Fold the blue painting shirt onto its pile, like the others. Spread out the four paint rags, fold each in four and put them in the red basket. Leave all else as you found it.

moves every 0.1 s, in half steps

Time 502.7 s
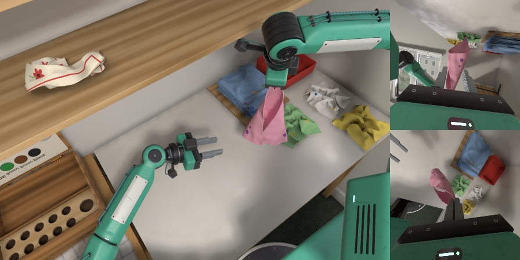C554 R546636387516594531524465591001e629599379 L507684368592524531468499595038e419687268

hold
hold
hold
hold
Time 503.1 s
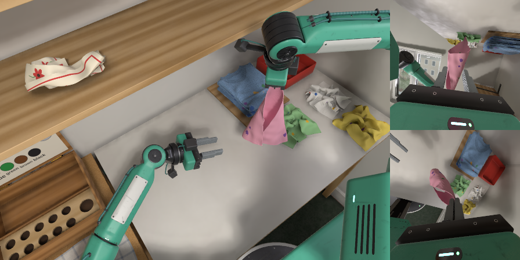C554 R546636387516594531524465591001e629599379 L507684368592524531468499595038e419687268

hold
hold
hold
hold
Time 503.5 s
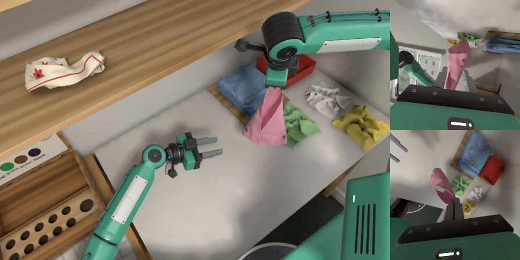C554 R546636387516594531524465591001e629599379 L507684368592524531468499595038e419687268

hold
hold
hold
hold
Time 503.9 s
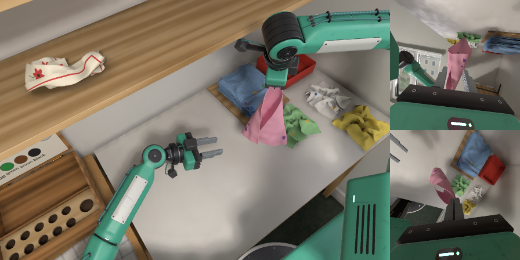C554 R546636387516594531524465591001e629599379 L507684368592524531468499595038e419687268

hold
hold
hold
hold
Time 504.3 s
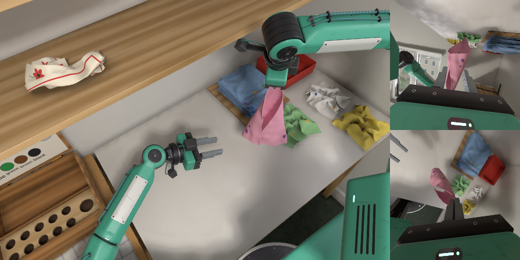C554 R546636387516594531524465591001e629599379 L507684368592524531468499595038e419687268

hold
hold
hold
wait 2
L507494495
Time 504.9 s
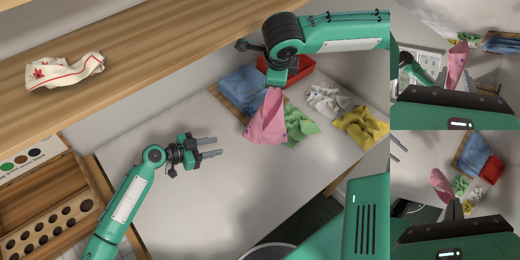C554 R546636387516594531524465591001e629599379 L507684368592524531468499595038e419687268

L513486491500496500500
L521476488502494499500
L527468486502492499500
L531466488500490497500
